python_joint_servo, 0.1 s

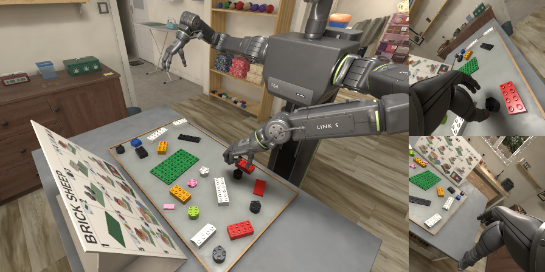R joints -63 73 90 126 87 -81 19, 366 -435 241, 0 0 -100, 100 0 0, 81, tips 13 -10 103, 18 89 104, 3 90 105, -11 90 102, -24 88 86. L joints 108 42 -125 115 85 -27 11, 463 69 70, 0 0 -100, -45 89 0, 43, tips 13 -12 105, 20 -68 105, 5 -68 105, -8 -34 55, -18 -32 50. Torso joints 717. Base. Camera 864 376 535, -52 -62 -59, -77 63 1
right.servo_j([-1.092, 1.269, 1.569, 2.196, 1.517, -1.411, 0.327])
right.gripper.move(0.081)
right.move_thumb(0.013, -0.010, 0.103)
right.move_index(0.018, 0.089, 0.104)
right.move_middle(0.003, 0.090, 0.105)
right.move_ring(-0.011, 0.090, 0.102)
right.move_little(-0.024, 0.088, 0.086)
left.servo_j([1.879, 0.726, -2.183, 2.013, 1.488, -0.473, 0.194])
left.gripper.move(0.043)
left.move_thumb(0.013, -0.012, 0.105)
left.move_index(0.020, -0.068, 0.105)
left.move_middle(0.005, -0.068, 0.105)
left.move_ring(-0.008, -0.034, 0.055)
left.move_little(-0.018, -0.032, 0.050)
torso.move(0.717)
base.move(0.000, 0.000, 0.000)

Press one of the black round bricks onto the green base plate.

right.servo_j([-1.091, 1.271, 1.572, 2.194, 1.519, -1.415, 0.327])
left.servo_j([1.832, 0.742, -2.159, 2.002, 1.510, -0.479, 0.111])
left.gripper.move(0.044)
left.move_thumb(0.013, -0.011, 0.105)
left.move_middle(0.005, -0.067, 0.105)
torso.move(0.715)
